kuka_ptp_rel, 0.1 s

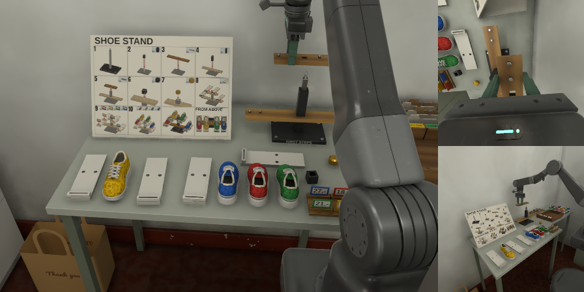R joints -12 56 43 0 80 -77, 740 80 226, 1 0 -100, 100 -1 1, 49. Torso joints 453. Base. Camera -324 223 687, 80 5 -60, 6 -100 0

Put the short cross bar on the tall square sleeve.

PTP_REL {A1 -0.25, A2 -0.86, A3 1.70, A4 -0.25, A5 -0.38, A6 0.30}
GRIP(37.8)
